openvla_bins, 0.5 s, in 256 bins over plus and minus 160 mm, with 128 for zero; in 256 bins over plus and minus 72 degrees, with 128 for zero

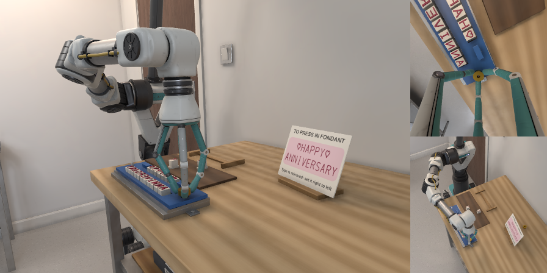R -45 114 612, 4 98 19, 93 3 -37, 22, tips 0 -18 198, 15 9 199, -15 8 199. Camera 268, -4 -98 -19

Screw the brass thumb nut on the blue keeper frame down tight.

128 128 128 128 142 131 34 128 121 130 140 132 132 117 135 132
